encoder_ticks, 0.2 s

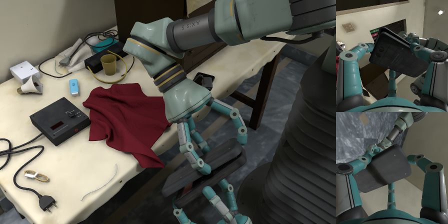R joints 118 -18 126 103 31 140 -19, 483 -171 944, 3 78 -63, 28 60 75, 88, tips 0 -57 146, 42 21 146, -46 24 146. L joints 41 -10 -33 39 -59 90 -126, 533 -170 871, 0 -79 61, 29 58 76, 85, tips 0 52 146, 43 -24 146, -44 -24 146. Torso joints 241. Camera 841 18 1431, -54 -47 -70, -67 75 1
3395,1846,3477,3222,2396,3639,1831,88,0,-57,146,42,21,146,-46,24,146,2511,1937,1676,2493,1380,3072,610,85,0,52,146,43,-24,146,-44,-24,146,241

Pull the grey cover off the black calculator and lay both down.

3412,1887,3471,3191,2357,3637,1835,72,-1,-17,138,13,-2,136,-5,-13,125,2511,1936,1676,2494,1380,3071,611,70,0,12,135,-4,3,124,4,5,123,241
